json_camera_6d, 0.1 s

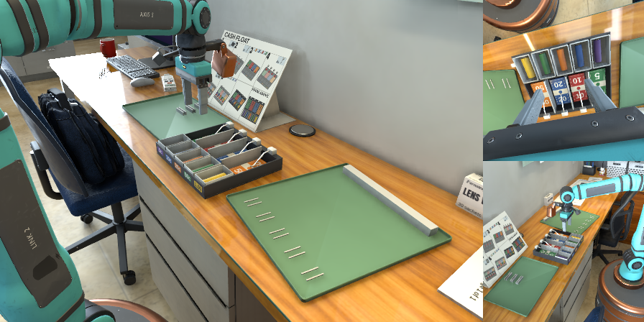R -123 -151 991, 0 87 50, -57 -41 71, 72. Camera 561, 0 -87 -50
{"arm": {"position": [-0.123, -0.151, 0.991], "rotation": [-0.820, 0.287, -0.495, -0.573, -0.409, 0.710], "gripper": 0.072}}

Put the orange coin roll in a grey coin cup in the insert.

{"arm": {"position": [-0.123, -0.152, 0.990], "rotation": [-0.820, 0.286, -0.496, -0.572, -0.408, 0.711], "gripper": 0.110}}
